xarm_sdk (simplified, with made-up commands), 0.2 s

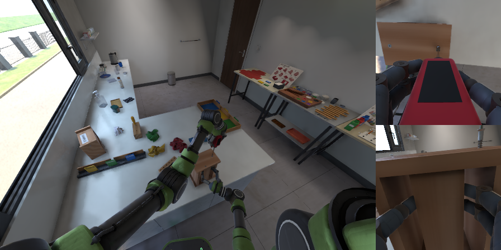R 512 -182 1003, 95 32 0, 32 -95 0, 53, tips 0 -34 144, 12 36 146, -12 37 146. L 586 -233 1212, -1 2 -100, 28 -96 -2, 35, tips 0 27 144, 12 -27 146, -12 -24 146. Base. Head -6 43. Camera 113 -10 1827, 72 -7 -69, -10 -99 0
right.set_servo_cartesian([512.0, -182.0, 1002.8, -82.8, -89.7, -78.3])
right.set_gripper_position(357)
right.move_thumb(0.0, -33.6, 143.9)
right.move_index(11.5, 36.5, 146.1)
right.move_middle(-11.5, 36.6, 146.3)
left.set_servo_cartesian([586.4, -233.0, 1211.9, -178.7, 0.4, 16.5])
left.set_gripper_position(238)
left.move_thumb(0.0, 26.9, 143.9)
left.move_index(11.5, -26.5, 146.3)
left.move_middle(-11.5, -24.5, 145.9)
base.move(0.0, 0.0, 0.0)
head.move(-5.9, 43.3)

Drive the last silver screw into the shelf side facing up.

right.set_servo_cartesian([512.2, -182.0, 1002.7, -77.6, -89.7, -83.4])
right.set_gripper_position(258)
right.move_thumb(0.0, 2.9, 130.6)
right.move_index(11.5, 3.9, 135.5)
right.move_middle(-11.5, 4.2, 137.0)
left.set_servo_cartesian([586.6, -232.7, 1200.6, -178.9, 0.3, 15.8])
left.set_gripper_position(137)
left.move_thumb(0.0, -8.8, 127.0)
left.move_index(11.5, 2.8, 135.0)
left.move_middle(-11.5, 3.7, 134.9)
base.move(0.1, 0.0, 0.0)
